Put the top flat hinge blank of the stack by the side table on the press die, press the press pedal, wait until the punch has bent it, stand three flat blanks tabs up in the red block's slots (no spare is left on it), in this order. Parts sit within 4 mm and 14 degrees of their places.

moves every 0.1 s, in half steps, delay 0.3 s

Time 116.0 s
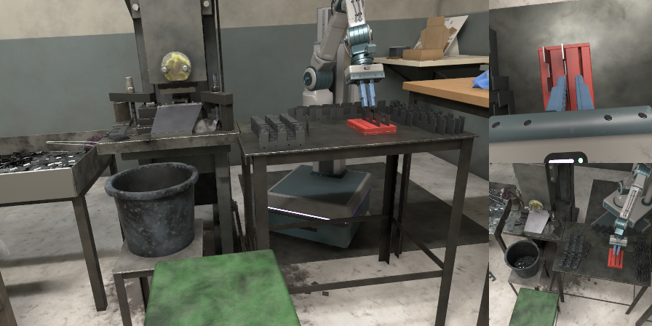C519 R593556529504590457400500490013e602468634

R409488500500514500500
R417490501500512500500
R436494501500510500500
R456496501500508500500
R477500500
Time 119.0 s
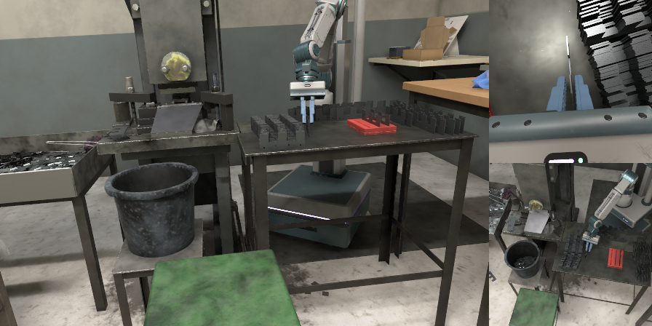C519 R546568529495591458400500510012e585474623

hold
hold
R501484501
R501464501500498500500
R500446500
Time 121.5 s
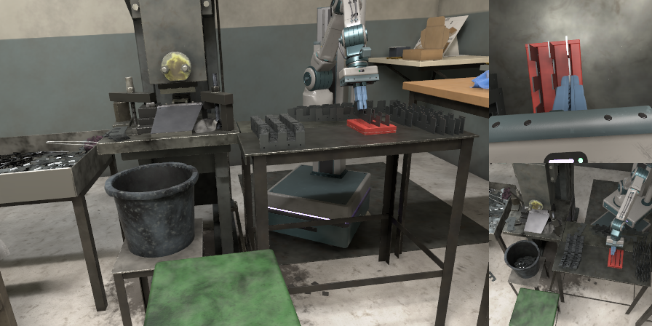C519 R589559529505593464401500488001e600470630

R500520500501502501500
R499522499
R499516499
R499510499
R500506497
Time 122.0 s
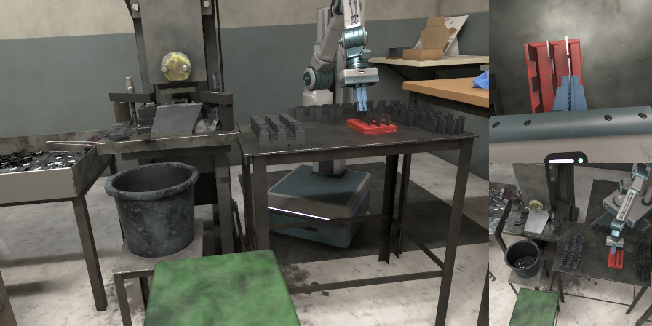C519 R589561529504594465401500489001e601471629

R501504496497500500500
R501504496
R500504500494500500500
R499506501490500499500
R499508501490500499500
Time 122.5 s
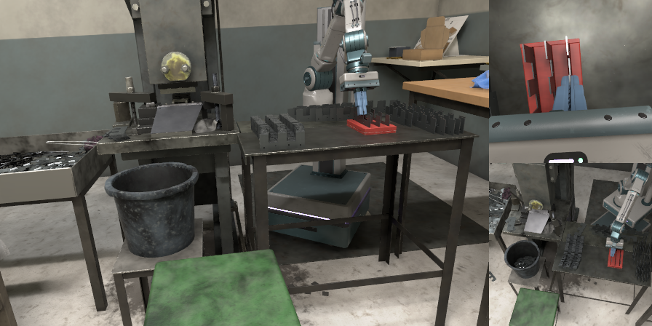C519 R589563528504594465401500489001e601472628

R499508501494500500500
R500510503497500500500
R500510503
R499508501
R500506500
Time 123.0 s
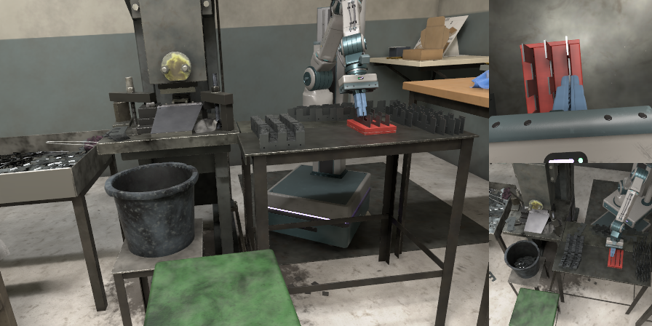C519 R589564528504591459401500489001e600471629

R500504500
hold
hold
hold
hold
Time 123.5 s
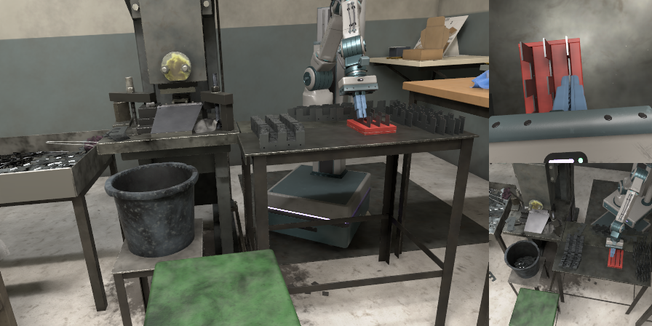C519 R589566529504591458401500489001e600471629

hold
hold
R500504500500500500512
hold
hold
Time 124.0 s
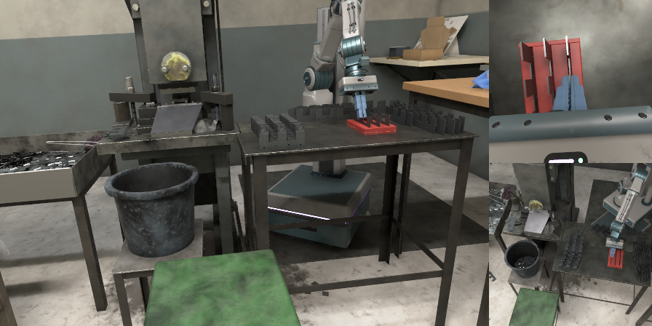C519 R589566529504591458401500489001e600471629

R499486501
R499464501500500500517
R494442506
R484428513
R469420522
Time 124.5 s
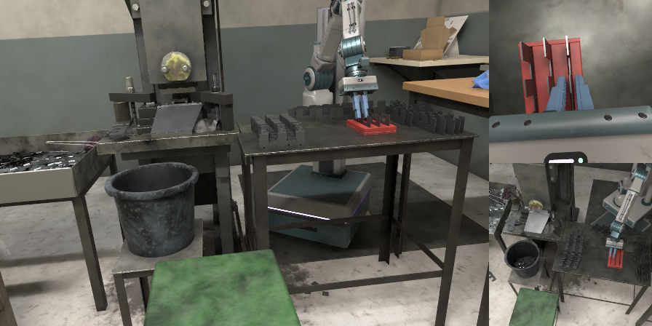C519 R589565529504591458401500489013e600470629

R452420534
R452434534
R462452527
R479474515
hold
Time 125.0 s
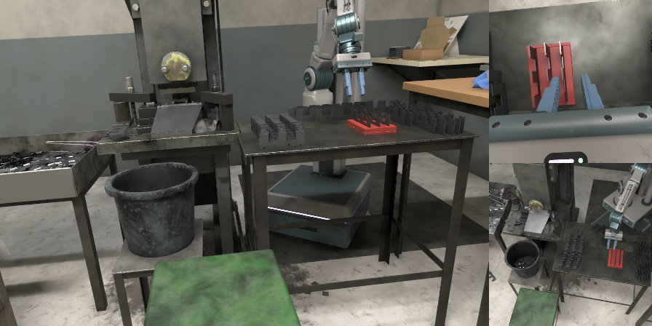C519 R583546533504591458401500489030e596464639

hold
hold
hold
R500502500
hold
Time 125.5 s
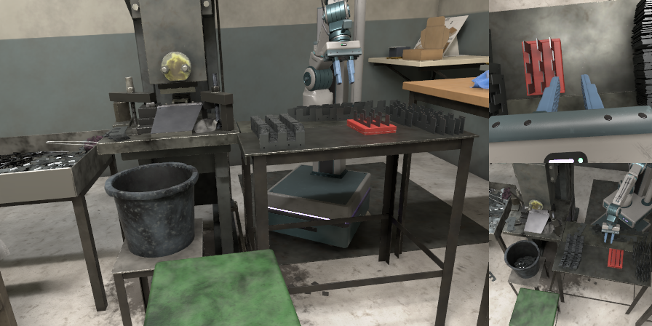C519 R578539537504591458401500489030e594461644

hold
hold
hold
hold
hold
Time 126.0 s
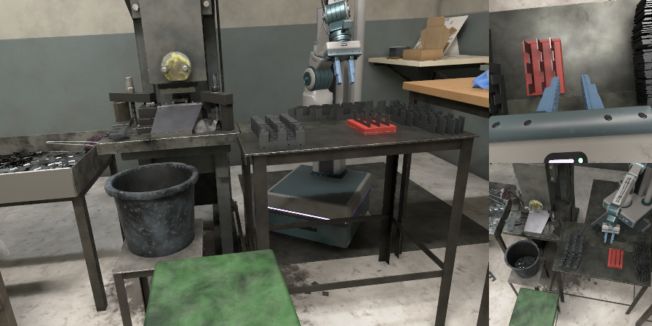C519 R578539537504591458401500489030e594461644

hold
hold
hold
hold
hold
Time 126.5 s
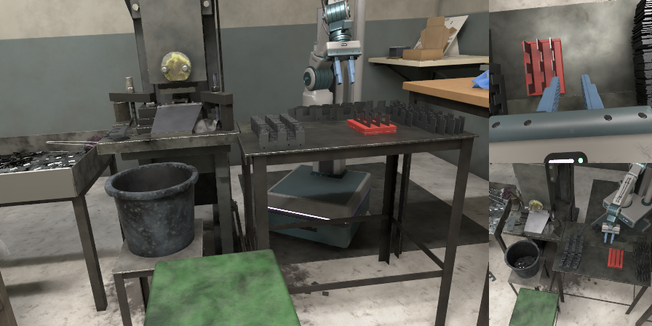C519 R578539537504591458401500489030e594461644

hold
hold
hold
hold
hold
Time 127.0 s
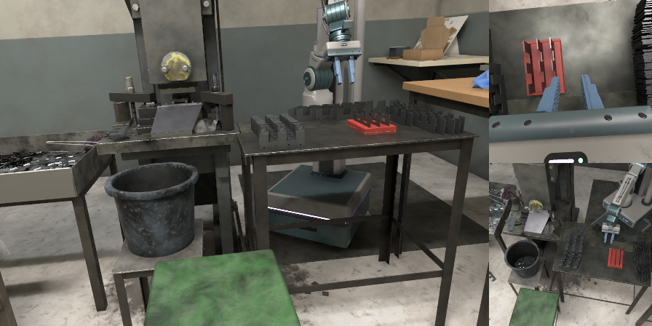C519 R578539537504591458401500489030e594461644

hold
hold
hold
hold
hold
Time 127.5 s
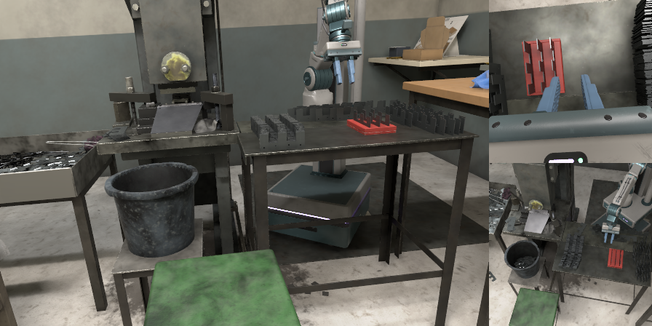C519 R578539537504591458401500489030e594461644

done
